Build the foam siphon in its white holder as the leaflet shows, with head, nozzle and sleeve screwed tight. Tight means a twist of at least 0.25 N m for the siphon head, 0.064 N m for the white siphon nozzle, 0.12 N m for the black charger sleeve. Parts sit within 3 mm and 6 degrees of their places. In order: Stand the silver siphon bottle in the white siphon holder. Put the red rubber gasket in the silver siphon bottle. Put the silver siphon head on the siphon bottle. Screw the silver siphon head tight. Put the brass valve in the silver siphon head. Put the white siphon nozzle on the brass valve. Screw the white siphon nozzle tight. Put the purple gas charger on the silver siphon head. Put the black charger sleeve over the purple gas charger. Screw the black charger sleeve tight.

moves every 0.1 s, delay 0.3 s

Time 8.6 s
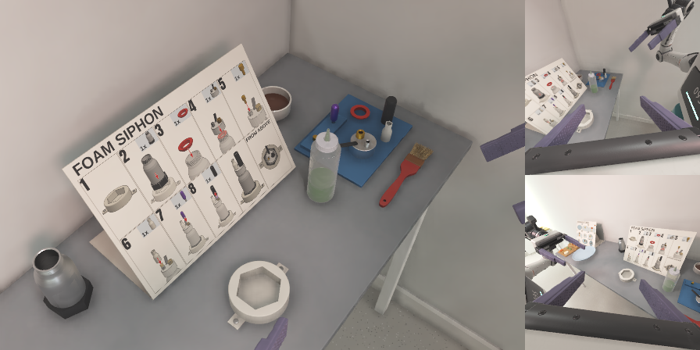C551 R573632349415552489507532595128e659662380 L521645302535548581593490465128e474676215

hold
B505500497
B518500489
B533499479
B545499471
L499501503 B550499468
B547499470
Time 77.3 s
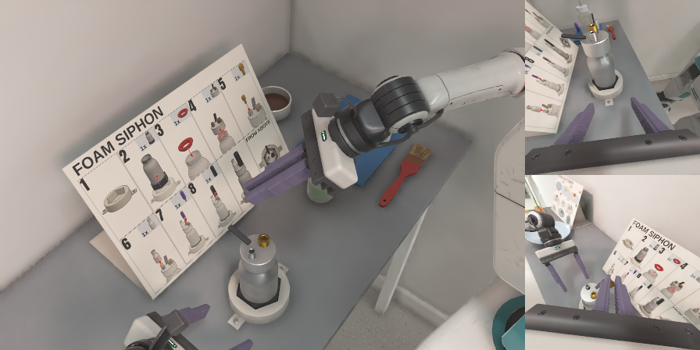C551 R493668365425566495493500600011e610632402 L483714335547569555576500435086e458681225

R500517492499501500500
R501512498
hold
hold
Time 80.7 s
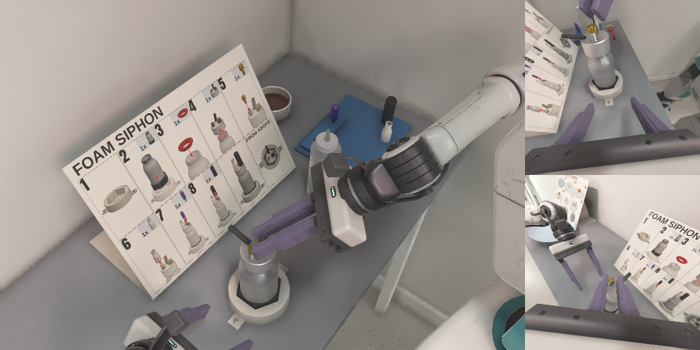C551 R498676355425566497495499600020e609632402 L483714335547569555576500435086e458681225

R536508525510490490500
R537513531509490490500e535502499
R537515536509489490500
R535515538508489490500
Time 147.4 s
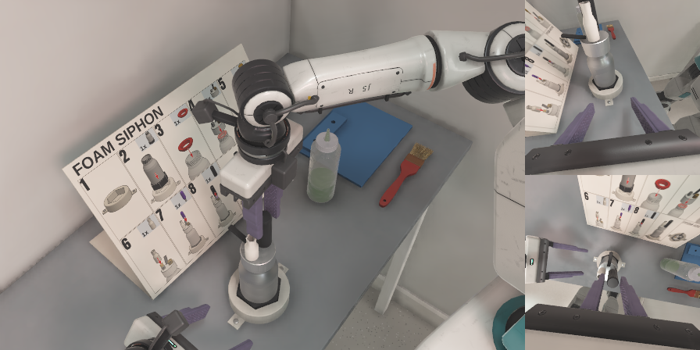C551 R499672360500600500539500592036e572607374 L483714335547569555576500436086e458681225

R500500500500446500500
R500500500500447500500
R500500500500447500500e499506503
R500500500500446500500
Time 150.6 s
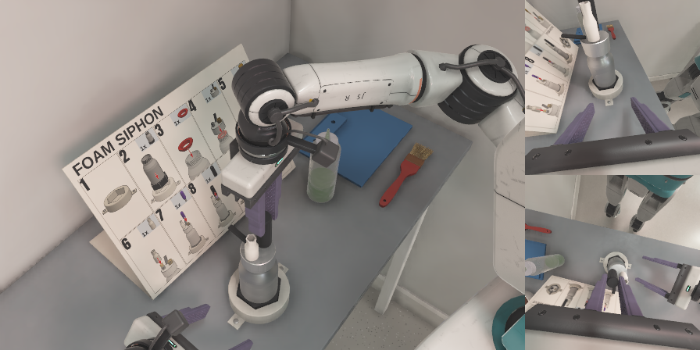C551 R499672360500600500428500431026e570619380 L483714335547569555576500435086e458681225

R500500500499554500500
R500500500499554500500
R500500499500554500500
R500500499500554500500e502489495
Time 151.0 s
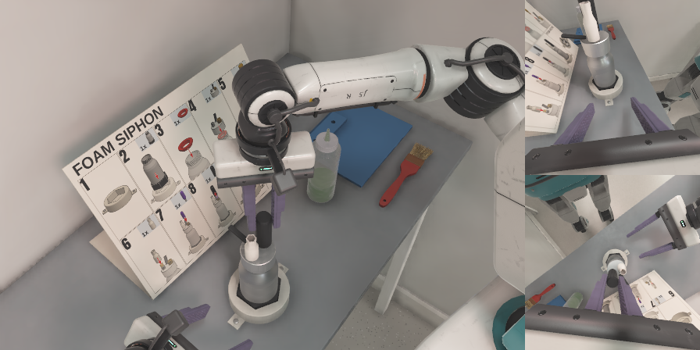C551 R499672360500600500400500507026e571616379 L483714335547569555576500435086e458681225

R500500500500554500500
R500500500500554500500
R500500500500554500500
R500500499500554500500
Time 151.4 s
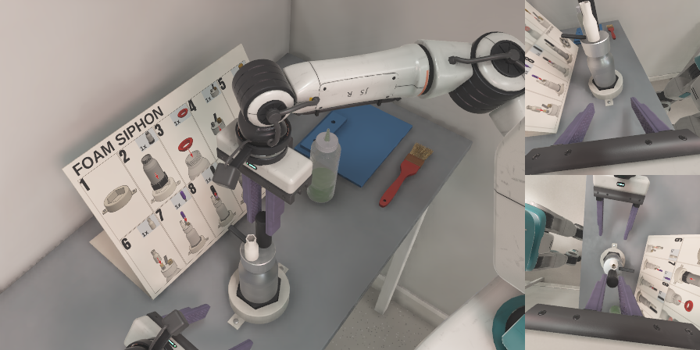C551 R499673360500600500438500579026e572612377 L483714335547569555576500435086e458681225

R500500499500554500500e502488492
R500500499500553500500
R500500499500553500500
R500500500499554500500
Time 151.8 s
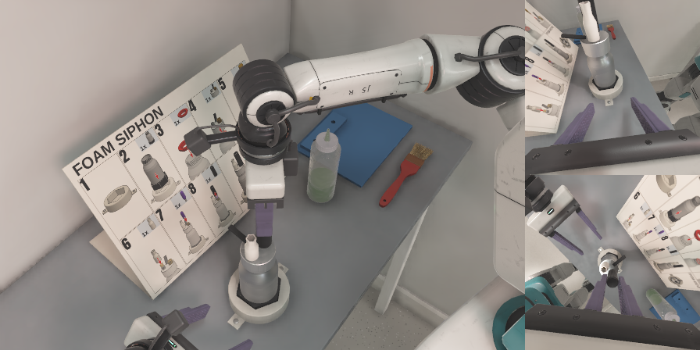C551 R499673360500600500517500599026e572607375 L483714335547569555576500435086e458681225

R500501500499554500500
R500501499500554500500e500489489
R500501499500554500500
R500501499500554500500
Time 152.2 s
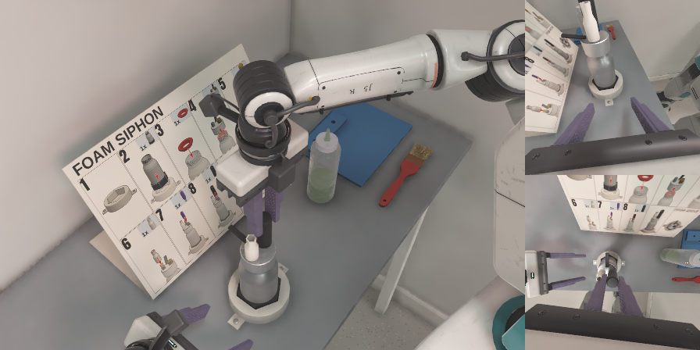C551 R499673360500600500584500554026e573603372 L483714335547569555576500435086e458681225

R500501500500554500500
R500501500500554500500
R500501500500554500500e499489485
R500501499500550500515
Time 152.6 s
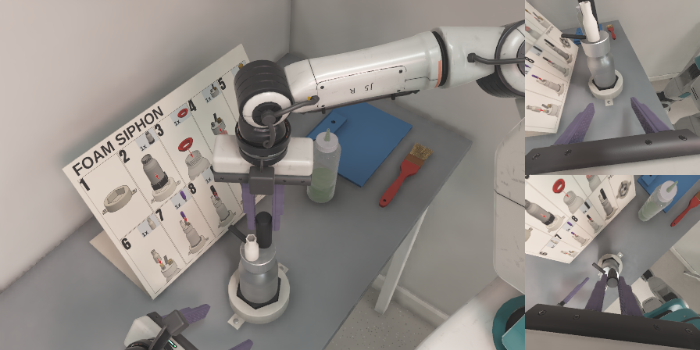C551 R499673360500600500596500474026e573598367 L483714335547569555576500435086e458681225

R500501499500530500510
R500501500500510500500
hold
hold
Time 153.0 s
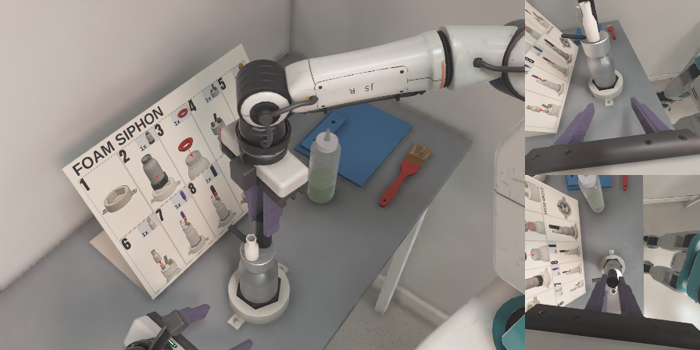C551 R499673360500600500552500414026e573595361 L483714335547569555576500435086e458681225

hold
R500499500500496500500
R500499500500476500500
R500500500500456500500
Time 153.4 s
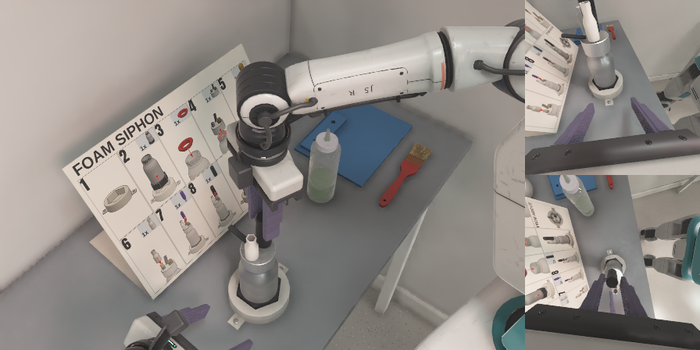C551 R499673360500600500548500412036e573595361 L483714335547569555576500436086e458681225

R500500500500448500500
R500500500500446500500
R500500501500446500500
R500500501500446500500
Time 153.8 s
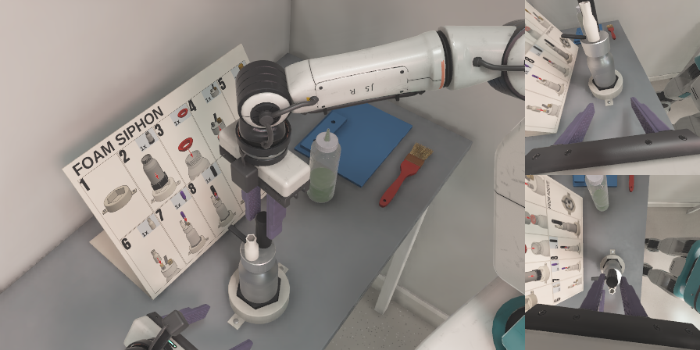C551 R499673360500600500582500443036e573598366 L483714335547569555576500436086e458681225

R500500500500446500500e499508507
R500500499501450500500
R499500499500470500500
R500500500500490500500
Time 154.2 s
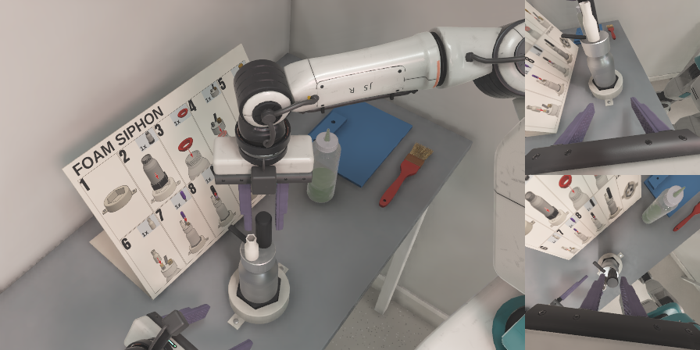C551 R499673360500600500597500523036e573602371 L483714335547569555576500436086e458681225

hold
R500500500500500500464
hold
hold
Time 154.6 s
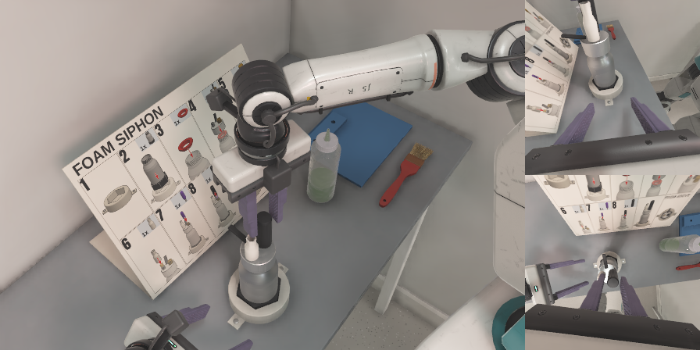C551 R499673360500600500582500557036e573604372 L483714335547569555576500436086e458681225

hold
R500500500500503500500
R500500500500518500500
R500501500500534500500
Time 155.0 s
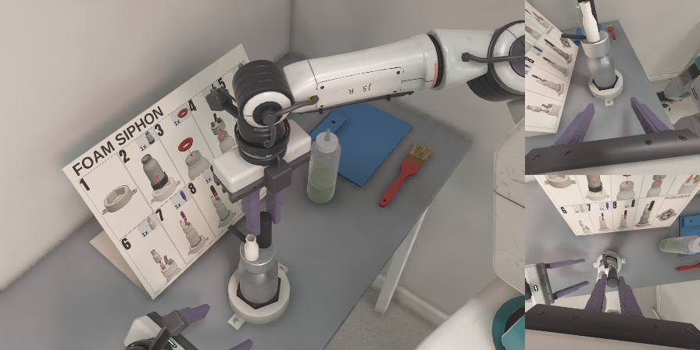C551 R499673360500600500582500557026e573604372 L483714335547569555576500435086e458681225

R500501500500540500500
R500501500500541500500
R500501500500541500500
R500501499500541500500
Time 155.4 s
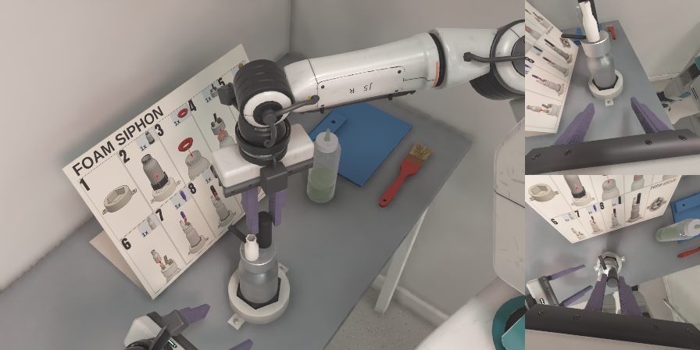C551 R499673360500600500597500525026e573602370 L483714335547569555576500435086e458681225

R500501500500542500500
R500501500500541500500
R500501500500538499500
R500501500500533500500e499493489
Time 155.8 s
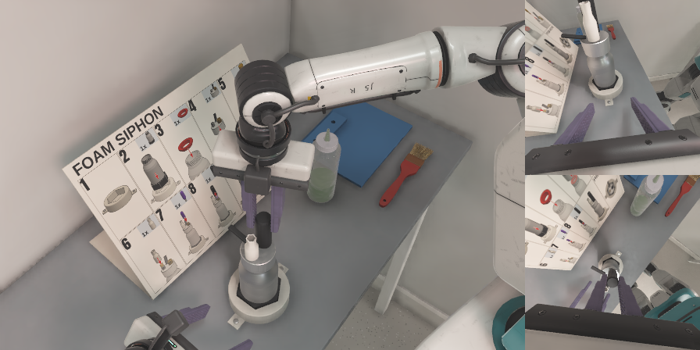C551 R499673360500600500593500463026e573598366 L483714335547569555576500435086e458681225

R500501500500520500500
hold
R500500500
hold
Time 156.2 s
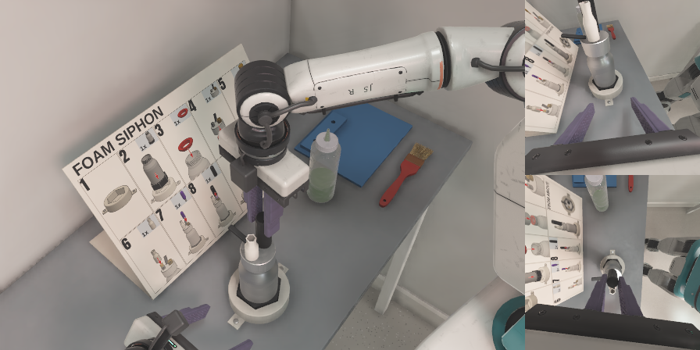C551 R499673360500600500561500421026e573596362 L483714335547569555576500435086e458681225

R500500500500502500500
R500500500500509500500
R500500500500515500500
R501500500500516500500
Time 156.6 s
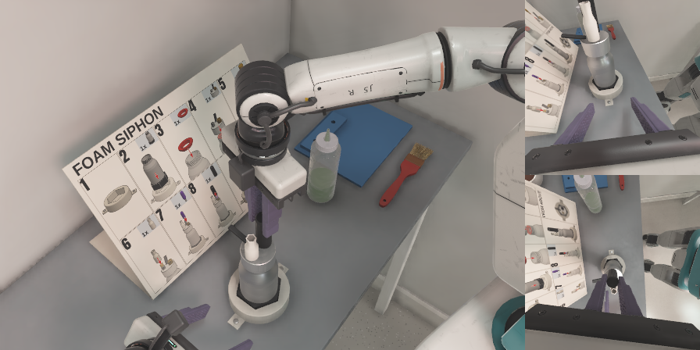C551 R499673360500600500559500419026e573596362 L483714335547569555576500435086e458681225

R501500500500515500500
R501500500500510500500
R500500499500506500500
hold
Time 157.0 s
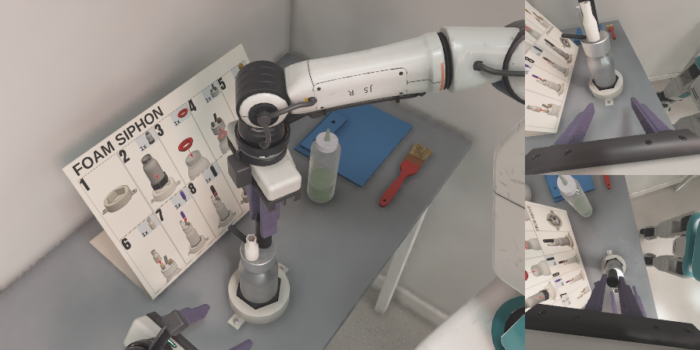C551 R499673360500600500540500408026e573594361 L483714335547569555576500435086e458681225

hold
R500500500499501500515
R500500500499501500510
hold
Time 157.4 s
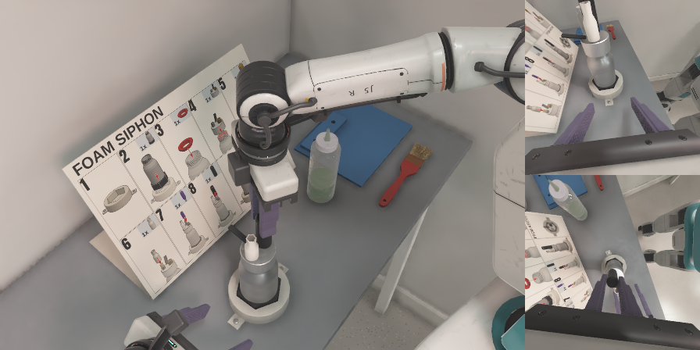C551 R499673360500600500536500407026e573594360 L483714335547569555576500435086e458681225

hold
hold
R500500500
R500499500
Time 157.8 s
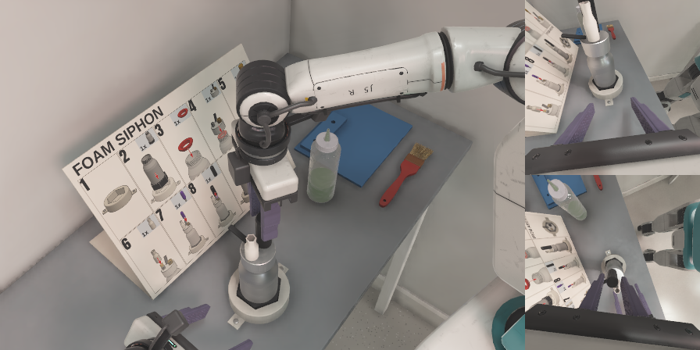C551 R499673360500600500535500406036e573594360 L483714335547569555576500436086e458681225

R500493500
R500486500
R502480499
R504477499500500500533
R512477497
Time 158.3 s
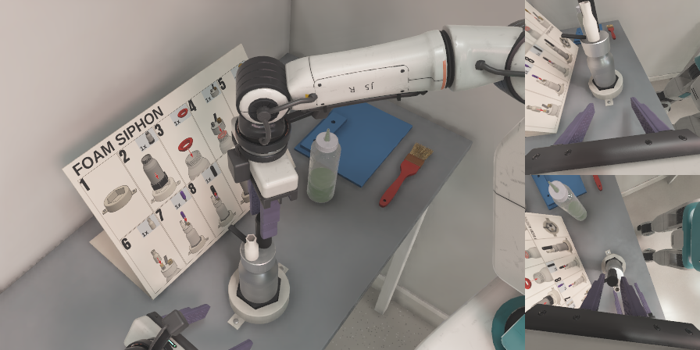C551 R499670360500600500535500406036e573594360 L483714335547569555576500435086e458681225

R521480494500500499540
R528483492500500500540
R531487491500500500540
R525491493500500499540
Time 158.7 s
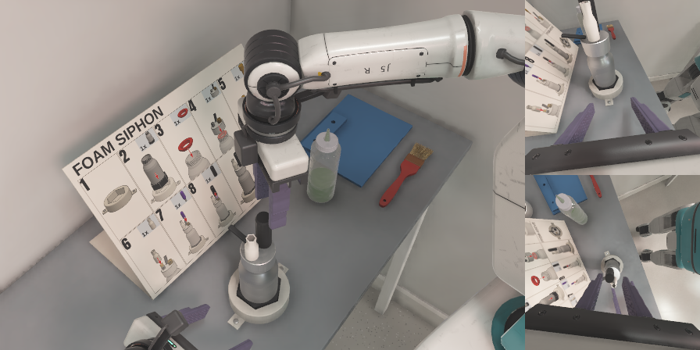C551 R504660359500600500535500406067e579589359 L483714335547569555576500435086e458681225

R517494495500500499522
R508497497
hold
hold
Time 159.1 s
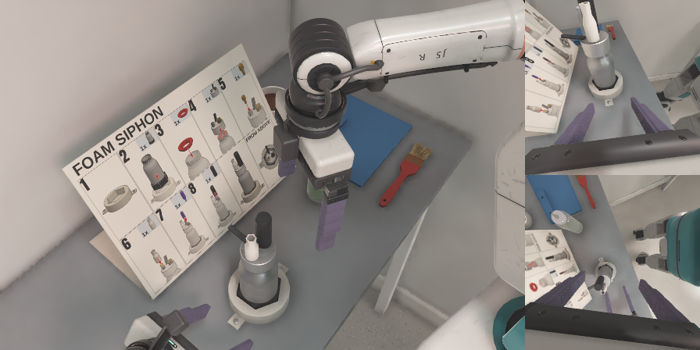C551 R515656356500600500535500406128e590583359 L483714335547569555576500435086e458681225

R500500500
hold
hold
hold
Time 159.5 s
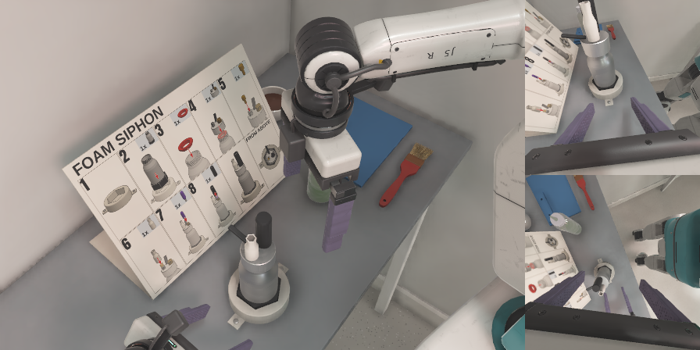C551 R515655355500600500535500406128e590583359 L483714335547569555576500435086e458681225

hold
hold
hold
hold
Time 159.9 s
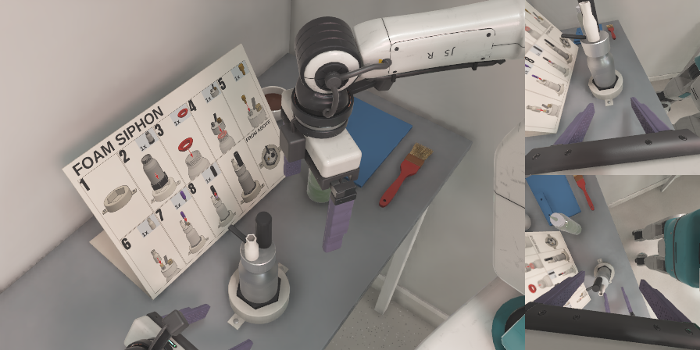C551 R515655355500600500535500406128e590583359 L483714335547569555576500435086e458681225

hold
hold
hold
hold
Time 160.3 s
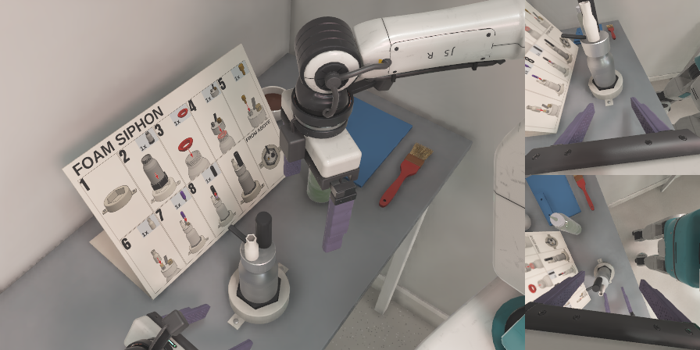C551 R515655355500600500535500406128e590583359 L483714335547569555576500435086e458681225

done
